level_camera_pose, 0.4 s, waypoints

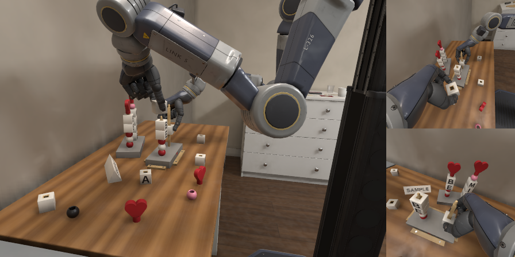R -80 225 788, -8 92 -39, -98 0 19, 14, tips 15 25 124, 16 65 125, 7 44 65, -9 41 57, -21 40 52. L -82 103 564, 36 91 20, 49 0 -87, 15, tips 15 -25 124, 15 -65 125, 7 -45 63, -10 -43 56, -22 -41 51. Base. Camera 321, 1 28 96, 100 -2 0
R480556447492592461402500519014t500500500i500500500m500500500r500500500l500500500 L479526391536591520549500413015t500500500i500500500m500500500r500500500l500500500 B500500500

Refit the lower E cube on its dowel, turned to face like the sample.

R480538447493592460402500518000t501514496i502486496m500501498r499501499l500501499 L479526391536591520549500413001t501487497i502514496r500501500
